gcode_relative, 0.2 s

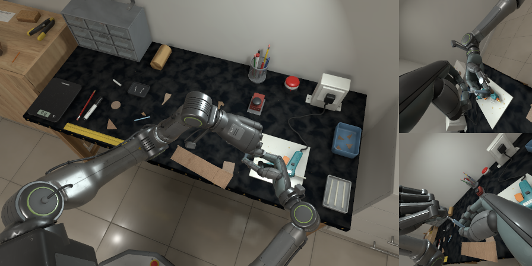R 675 234 196, -63 77 -9, 76 59 -26, 5, tips 17 43 149, 28 66 150, 7 67 150, -12 50 69, -25 49 62. L 689 249 251, 48 10 -87, -45 88 -15, 0, tips 21 -45 128, 23 -62 129, 8 -54 75, -12 -51 67, -26 -50 60. Camera 410 -61 1059, 16 46 -87, 91 -41 -5

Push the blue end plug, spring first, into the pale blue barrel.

T1 G91 G1 X0.0 Y0.0 Z0.0 A0.0 B0.0 C0.0 S0.0
T2 G91 G1 X-1.1 Y-0.7 Z-5.7
